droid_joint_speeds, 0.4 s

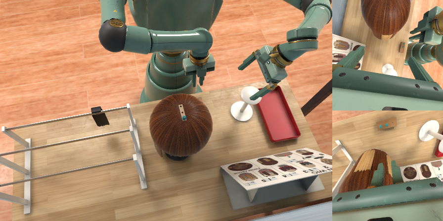R joints 111 10 -108 111 -118 86 -105, 398 9 293, 21 1 -98, -2 100 0, 19. L joints 99 41 -74 89 143 -102 -8, 515 137 443, 0 -50 -87, -100 0 0, 110. Torso joints 357. Base. Camera 920 -231 1205, -42 9 -90, 20 98 0

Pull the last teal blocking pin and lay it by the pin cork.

[0.35, 0.13, 0.23, -0.26, 0.35, 0.35, -0.46, 0.83, 0.00, 0.00, 0.00, 0.00, 0.00, 0.00, 0.00, 0.00, 0.000, 0.000, 0.000, 0.000]
